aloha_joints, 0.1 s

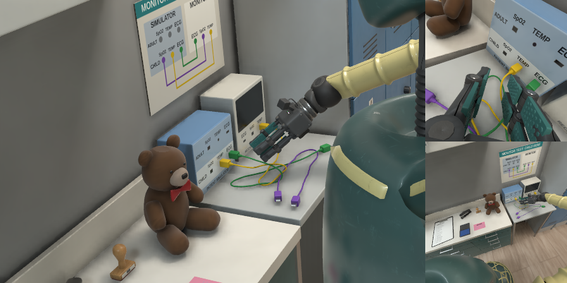R joints 109 50 50 92 -13 -34 96, 854 -208 95, 26 78 -57, 95 -31 0, 31. Torso joints 664. Base. Camera -629 703 905, 81 -42 -41, -50 -86 -10
[1.907, 0.876, 0.864, 1.598, -0.229, -0.590, 1.678, 0.28, 0.664, 0.000, 0.000, 0.000]

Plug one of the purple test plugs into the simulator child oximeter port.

[1.861, 0.867, 0.909, 1.530, -0.235, -0.848, 1.525, 0.28, 0.664, 0.000, 0.000, 0.000]
